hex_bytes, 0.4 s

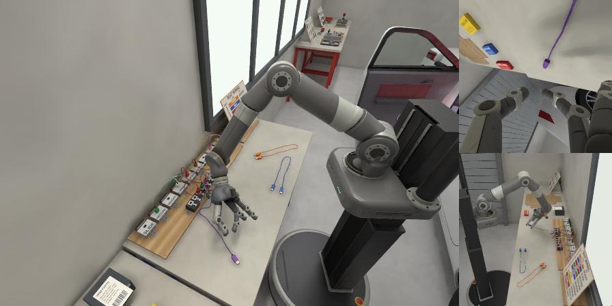R -5 814 493, 18 67 -72, 71 42 57, 24, tips 0 -25 176, 30 122 159, 0 22 178, -30 125 157. Base. Camera 951, 0 65 76, 100 1 0

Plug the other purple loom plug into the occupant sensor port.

7F07FEAFE3DC809A3ED69800800800800800800800800800800800800800800800
